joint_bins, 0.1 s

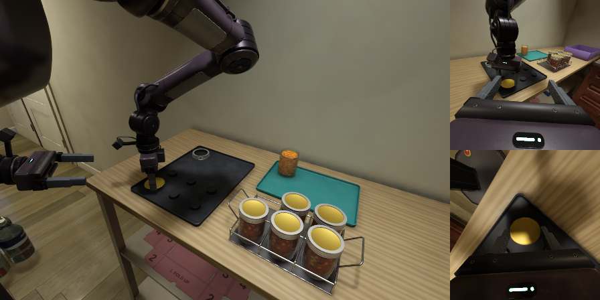R joints 53 52 -97 103 -58 -30 44, 340 -213 30, 0 0 -100, 100 1 0, 66. L joints 37 48 -110 110 16 18 30, 249 -62 155, 12 -98 -17, -99 -12 0, 100. Torso joints 929. Base. Camera -285 -307 476, 85 -20 -48, -22 -98 3

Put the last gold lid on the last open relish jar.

129 131 129 130 127 129 128 148 128 128 128 128 128 128 128 232 128 128 128 128
